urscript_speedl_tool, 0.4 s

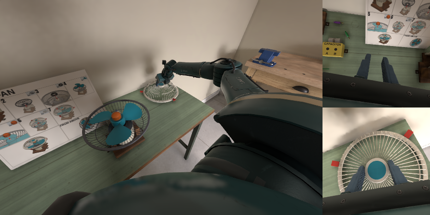R -3 429 710, -28 81 51, 88 0 48, 54. L -514 239 89, -28 84 47, 86 0 50, 27. Base. Head -38 43. Camera 505, 0 69 73, 100 0 0

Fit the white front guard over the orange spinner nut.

speedl(in_tool([0.034, -0.003, -0.122, 0.00, 0.00, 0.00]), a=5) # right
rq_move(160) # right
speedl(in_tool([0.000, 0.000, 0.000, 0.00, 0.00, 0.00]), a=5) # left
rq_move(193) # left
set_base([0.000, 0.000, 0.000])
set_head([0.00, 0.00])
